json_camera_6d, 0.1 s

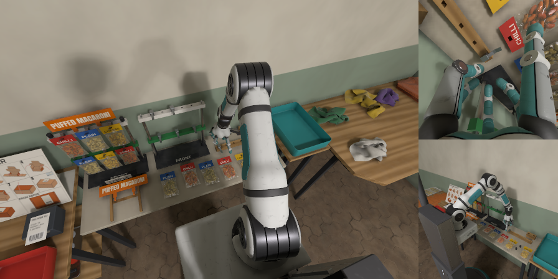R 59 -2 1099, -8 50 86, -94 24 -23, 34, tips 0 -27 147, 98 -32 141, 14 20 147, -14 20 146, -26 -9 147. Base. Camera 1007, 0 -61 -79
{"arm": {"position": [0.059, -0.002, 1.099], "rotation": [0.324, 0.832, -0.451, -0.943, 0.242, -0.230], "gripper": 0.034, "thumb": [0.000, -0.027, 0.147], "index": [0.098, -0.032, 0.141], "middle": [0.014, 0.020, 0.147], "ring": [-0.014, 0.020, 0.146], "little": [-0.026, -0.009, 0.147]}, "base": [0.000, 0.000, 0.000]}

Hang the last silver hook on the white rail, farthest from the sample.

{"arm": {"position": [0.063, 0.009, 1.132], "rotation": [0.322, 0.837, -0.443, -0.942, 0.239, -0.235], "gripper": 0.034, "thumb": [0.000, -0.027, 0.147], "index": [0.100, -0.032, 0.140], "middle": [0.014, 0.020, 0.146], "ring": [-0.015, 0.020, 0.147], "little": [-0.025, -0.008, 0.146]}, "base": [0.000, 0.000, 0.000]}
